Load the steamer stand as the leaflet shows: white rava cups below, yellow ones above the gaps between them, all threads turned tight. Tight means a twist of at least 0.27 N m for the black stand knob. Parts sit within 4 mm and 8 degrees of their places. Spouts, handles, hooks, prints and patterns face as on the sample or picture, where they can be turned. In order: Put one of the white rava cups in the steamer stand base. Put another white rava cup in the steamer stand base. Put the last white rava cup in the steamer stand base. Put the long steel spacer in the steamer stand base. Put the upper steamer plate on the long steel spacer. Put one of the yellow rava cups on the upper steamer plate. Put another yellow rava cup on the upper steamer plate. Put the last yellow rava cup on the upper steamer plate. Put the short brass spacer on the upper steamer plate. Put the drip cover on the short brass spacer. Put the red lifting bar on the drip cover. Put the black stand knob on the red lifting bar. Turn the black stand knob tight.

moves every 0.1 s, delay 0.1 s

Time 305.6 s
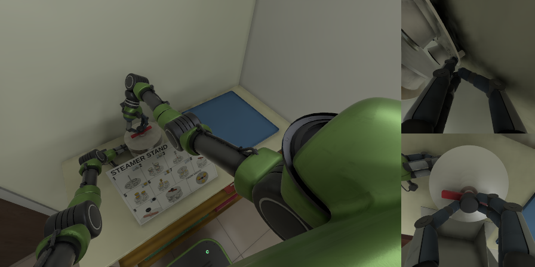C552 R423665391500600500562499578027t500478644i512523646m488522646e487609336 L393704387544549576431572494000t500491635i512472658m488488656e415628274 E467551

R501502499500541501500
R501502500500543501500
R501502500500544501500
R501502500499544500500
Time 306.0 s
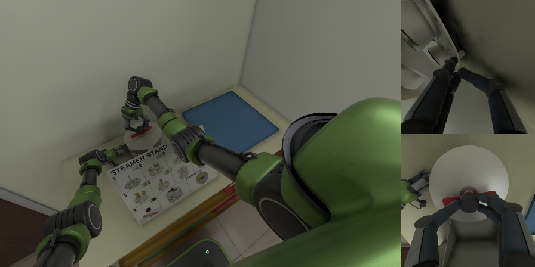C552 R423665391500600501589499546027t500478644i512523646m488522646e491620330 L393704387544549576431572494000t500491635i512472658m488488656e415627274 E467551

R501502500499540500500
R501503499499534500500
R501503499500523501500
hold
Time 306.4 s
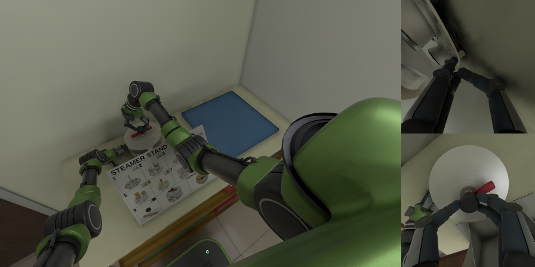C552 R423665392500600500600500508027t500478644i512522645m488522646e493626326 L393704387544549576431572494000t500491635i512472658m488488656e415627275 E467551

R501502499500506500500
hold
hold
hold
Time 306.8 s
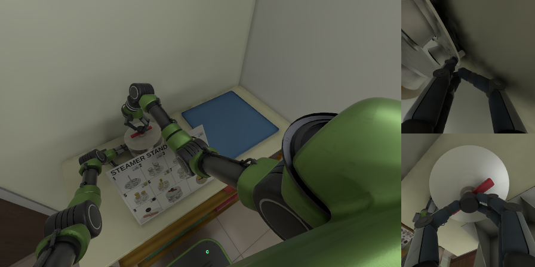C552 R423665392500600500600500501027t500478644i512522645m488522646e494626325 L393704387544549576431572494000t500491635i512472658m488488656e415627275 E467551

R501502499500511500500
R501502499500522500500
R501503499500536500500
R501503499499545500500
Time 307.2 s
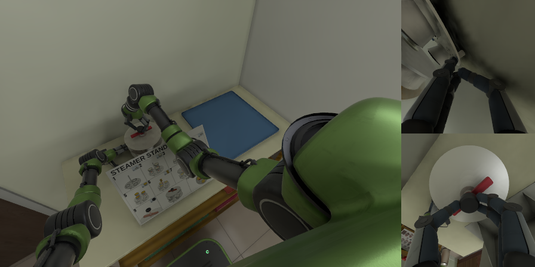C552 R423665392500600501599500484027t500478644i512522645m488522646e494628323 L393704387544549576431572494000t500491635i512472658m488488656e415627274 E467551

R501503499500545500500
R501503499500540501500
R501502499500528501500
hold
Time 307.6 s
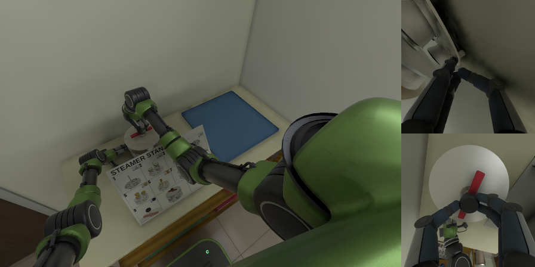C552 R423665392500600500583500445027t500478644i512522645m488522646e494631319 L393704387544549576431572494000t500491635i512472658m488488656e415627275 E467551

R500502500
R500502500500504500500
hold
hold
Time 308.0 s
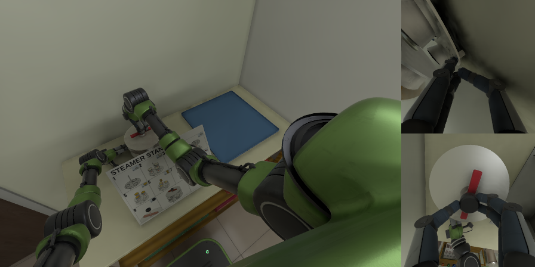C552 R423665392500600500580500440027t500478644i512522645m488522646e493631319 L393704387543549576431572494000t500491635i512472658m488488656e415627275 E467551

R501501500500495500500
R501501500500489500500
R501501500500489500500
hold
hold
